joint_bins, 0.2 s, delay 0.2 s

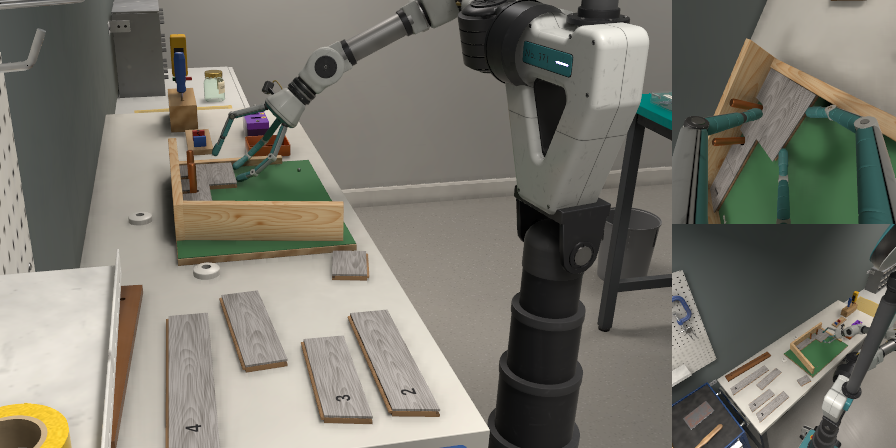R joints 78 121 -106 107 -80 18 -14, 377 -637 44, 70 -12 -70, -69 12 -71, 74, tips 0 -42 199, 38 21 200, -38 21 200. Torso joints 415. Base. Camera 783 961 614, -35 -85 -40, -93 37 1

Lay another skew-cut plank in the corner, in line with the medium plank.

129 128 139 143 128 139 144 109 128 127 128 127 128 128 128 129 128 129 128 128 128
